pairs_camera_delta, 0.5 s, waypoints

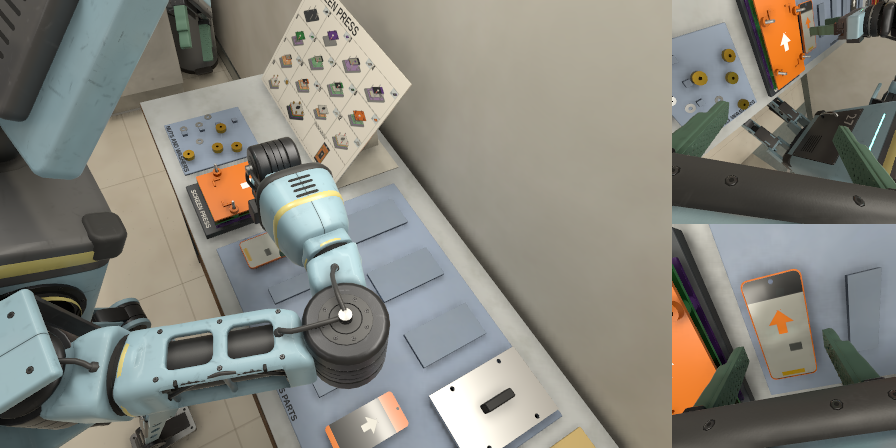R -120 17 845, -11 54 83, 47 77 -44, 78. L -283 -358 872, 9 98 16, -6 17 -98, 110. Base. Camera 1631, 10 -54 -83

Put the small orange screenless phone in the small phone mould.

R: position x=-5 y=+20 z=+31 rotation rx=+0.3 ry=+0.3 rz=-0.1 | L: position x=+0 y=+0 z=+0 | base forward=+0 left=+0 turn_left=+0.0
